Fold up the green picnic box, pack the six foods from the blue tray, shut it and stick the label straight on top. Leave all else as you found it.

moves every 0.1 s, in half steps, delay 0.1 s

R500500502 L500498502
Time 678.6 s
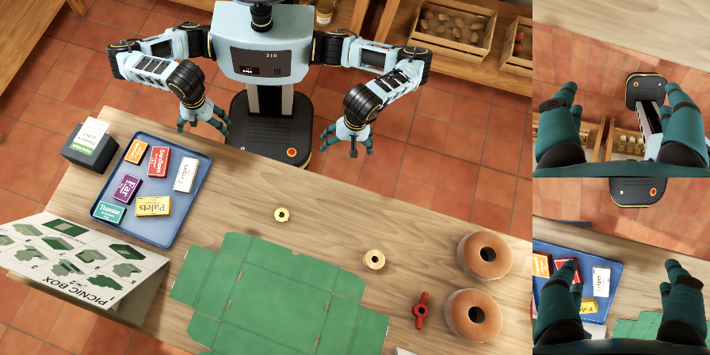C570 R446737377500600500600500490111t519434631i519566631m481566631r481434631e393718419 L546745365500600500400500510112t519566631i519434631m481434631r481566631e593725415

R498496502 L498496502
R498492502e500492498 L498490502e498492498
R498482502e500484500 L498482502e498482498
R500472502e500472498 L500472502e500472500
R500462504e500464498 L500462502e500462500
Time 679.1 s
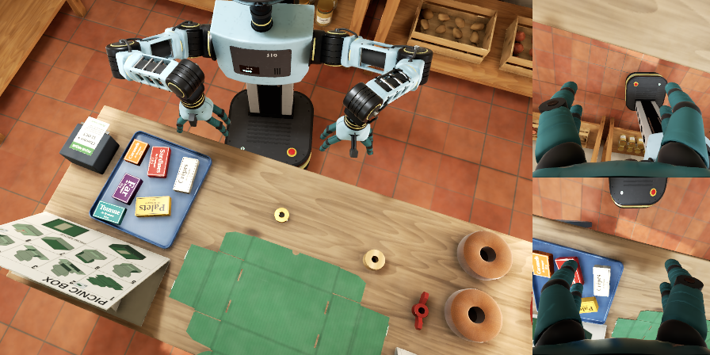C570 R446736377500600500600500490111t519434631i519566631m481566631r481434631e393716419 L546743364500600500400500510112t519566631i519434631m481434631r481566631e592724414

R500452504e500454498 L500452502e500454498
R498444502e502446500 L498444502e498446498
R498436502e504442500 L498436502e496442498
R498432502e506440500 L498432504e494440498
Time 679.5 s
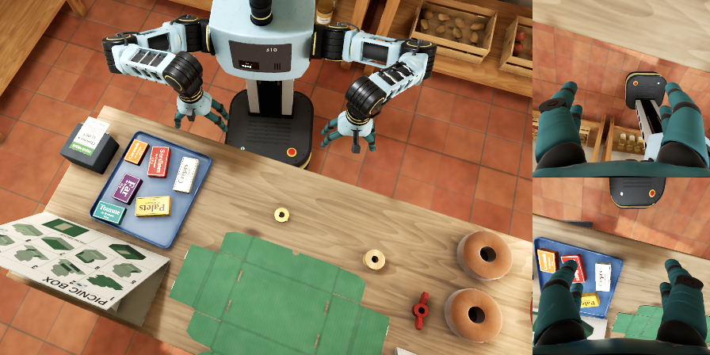C570 R446729377500600500600500490111t519434631i519566631m481566631r481434631e393709419 L546736364500600500400500510112t519566631i519434631m481434631r481566631e592716414

R500438502e504444498 L500436504e496444498
R500444502e502446498 L500442504e498446498
R500446502e500448498 L500446502e498446498
R500446502e500446498 L500446502e498446498
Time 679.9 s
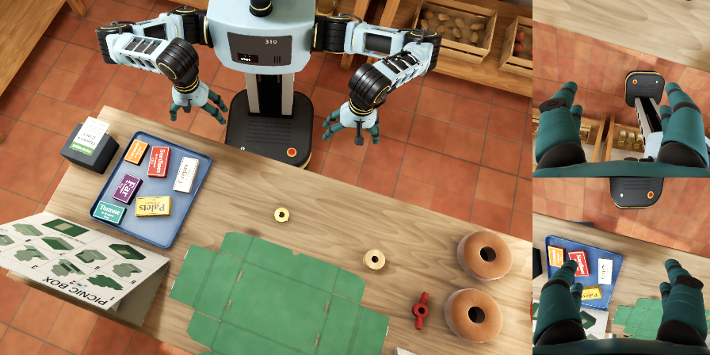C570 R446718377500600500600500490111t519434631i519566631m481566631r481434631e394700419 L546726365500600500400500510112t519566631i519434631m481434631r481566631e592707414

R498444502e502446498 L498444502e498444498
R498446502e500446500 L498446502e498446498
R498444504e502446500 L498444502e498446498
R500446504e502448498 L500446502e498448498
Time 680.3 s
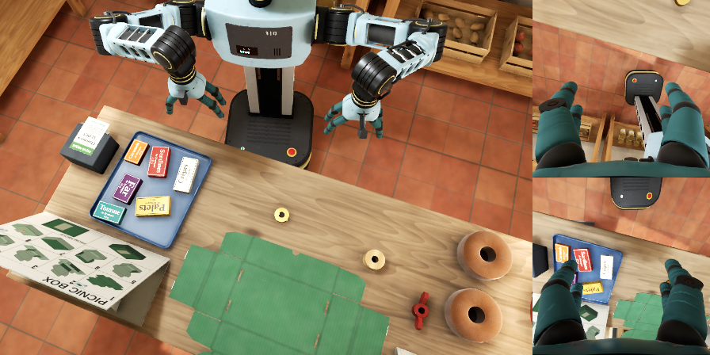C570 R446709377500600500600500490111t519434631i519566631m481566631r481434631e394690419 L546717364500600500400500510112t519566631i519434631m481434631r481566631e592698414

R500446502e502448498 L500446502e498448498
R500448502e500448498 L500448504e500448498
R498446502e500446498 L498444504e500446498
R498442502e500444498 L498442502e498442498
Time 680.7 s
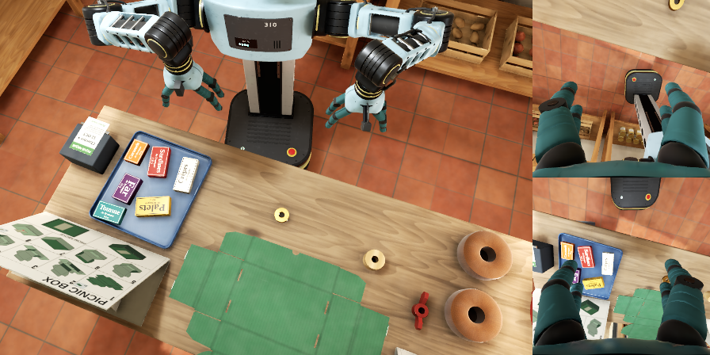C570 R447700377500600500600500490111t519434631i519566631m481566631r481434631e394682419 L547708364500600500400500510112t519566631i519434631m481434631r481566631e592689414

R498440502e502442498 L498440502e498440498
R500440504e502442498 L500440502e498440498
R500440504e502442500 L500440502e498442498
R500444504e500446500 L500444504e498444498
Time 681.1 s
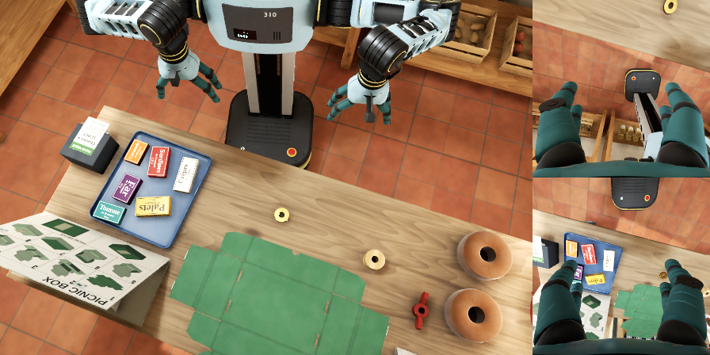C570 R446691377500600500600500490111t519434631i519566631m481566631r481434631e394672419 L546698364500600500400500510112t519566631i519434631m481434631r481566631e592679414

R498446502e502446500 L498444504e498446498
R498450502e500450498 L498448504e500448498
R498446502e502448498 L498444502e498446498
R500446502e502448498 L500446502e498446498
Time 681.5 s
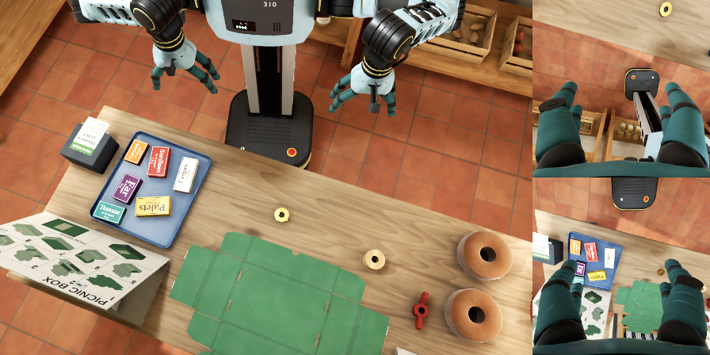C570 R446682377500600500600500490111t519434631i519566631m481566631r481434631e394663419 L546689365500600500400500510112t519566631i519434631m481434631r481566631e592670414

R500446502e500448498 L500448502e498448498
R500446504e500446498 L500446502e498446498
R498444504e500446498 L498444502e498444498
R498444504e500446500 L498442504e498444498
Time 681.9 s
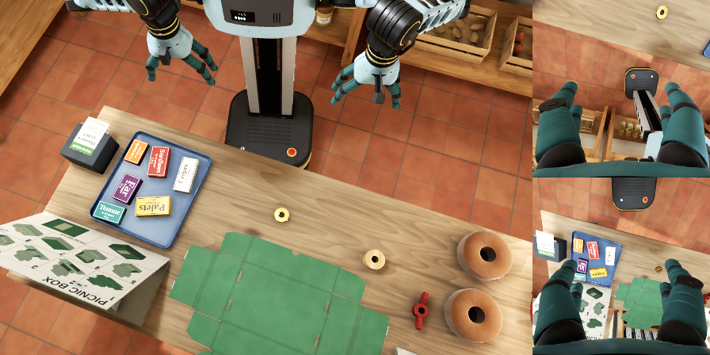C570 R447673377500600500600500490111t519434631i519566631m481566631r481434631e394654419 L547680364500600500400500510112t519566631i519434631m481434631r481566631e592661414

R498444502e502446498 L498444504e498446498
R498450502e500448498 L498448504e500448498
R500456502e496450498 L500456502e502450500
R500466504e496460498 L500466502e502458500
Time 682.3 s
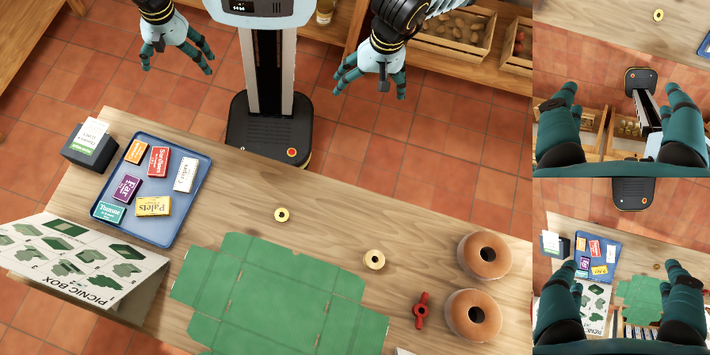C570 R446664377500600500600500490111t519434631i519566631m481566631r481434631e394645419 L546671365500600500400500510112t519566631i519434631m481434631r481566631e592652414

R500476504e498472498 L500476502e502472500
R498486504
L498492502
hold
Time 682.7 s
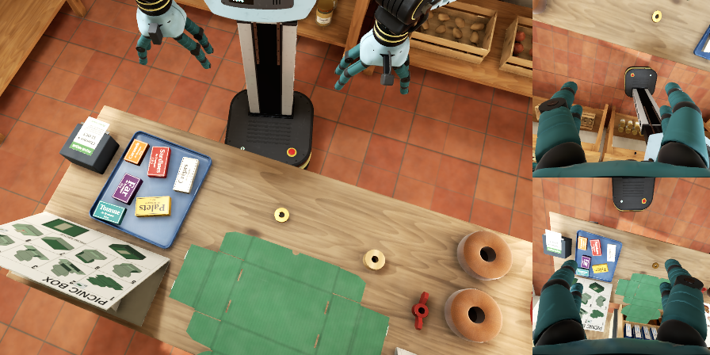C570 R447659377500600500600500490111t519434631i519566631m481566631r481434631e393639419 L547667364500600500400500510112t519566631i519434631m481434631r481566631e593647415

hold
hold
hold
B502505498
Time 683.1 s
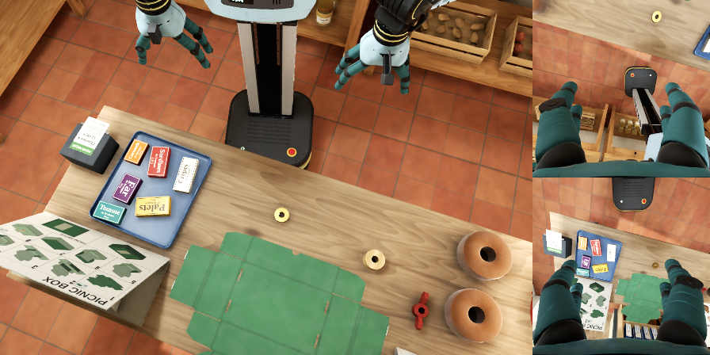C570 R446659377500600500600500490111t519434631i519566631m481566631r481434631e393639419 L546666364500600500400500510112t519566631i519434631m481434631r481566631e593646415

B507514493
B512525487
B517535482
L512504496 B522544477
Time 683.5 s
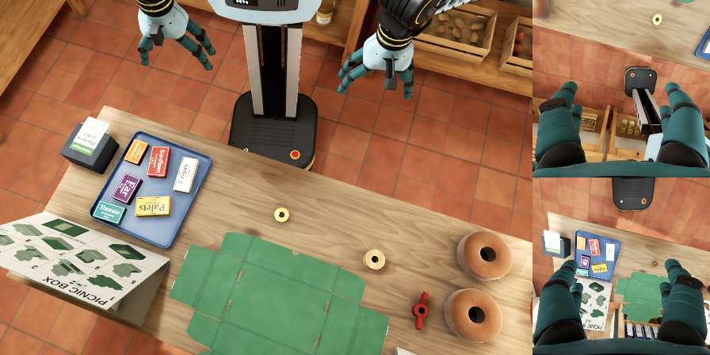C570 R449659375501600500599499488111t519434631i519566631m481566631r481434631e397639418 L549666360500600500401500513112t519566631i519434631m481434631r481566631e596646409

B526551473
B529556470
B530559469
B531560468
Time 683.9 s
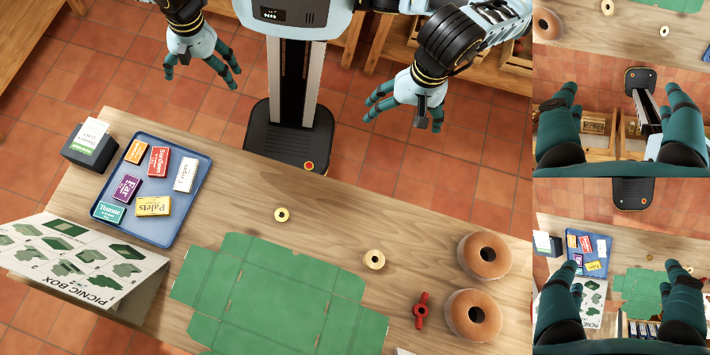C570 R463659364500600500598500480111t519434631i519566631m481566631r481434631e412639412 L561666341500600500402500520112t519566631i519434631m481434631r481566631e610646389

B531560469
B529557470
B526553472
B523546476
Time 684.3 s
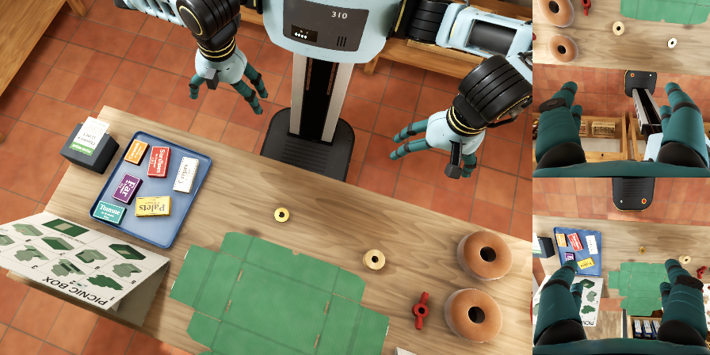C570 R476659351500600500596500471111t519434631i519566631m481566631r481434631e430639404 L572667319500600500404500529112t519566631i519434631m481434631r481566631e625646363

B519538480
B514528485
B509518491
hold
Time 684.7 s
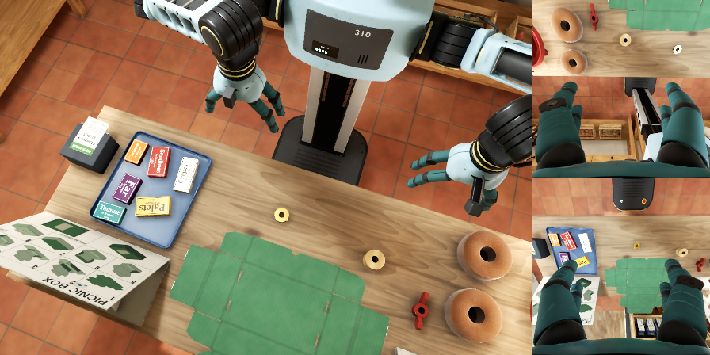C570 R483659343500600500594500466111t519434631i519566631m481566631r481434631e441639399 L577667306500600500406500534112t519566631i519434631m481434631r481566631e633646345

hold
hold
hold
hold
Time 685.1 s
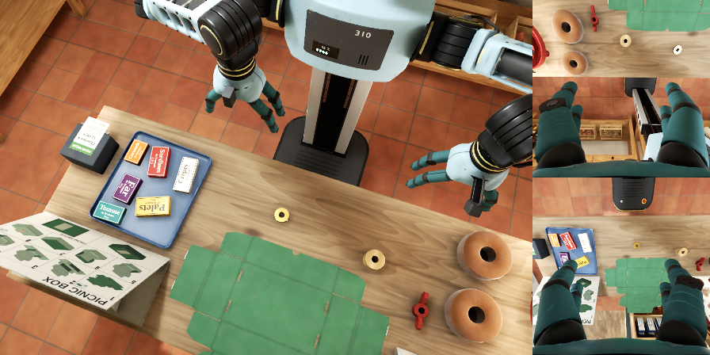C570 R483659344500600500594500466111t519434631i519566631m481566631r481434631e442639397 L576666307500600500406500534112t519566631i519434631m481434631r481566631e634646343

hold
E498510
E493534
E487563
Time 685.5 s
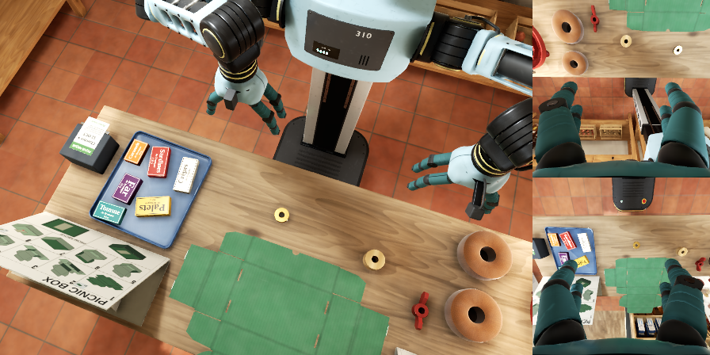C570 R483659342500600500594500466111t519434631i519566631m481566631r481434631e442639397 L577667306500600500406500534112t519566631i519434631m481434631r481566631e634646343

E484581
E484578
E489553
hold
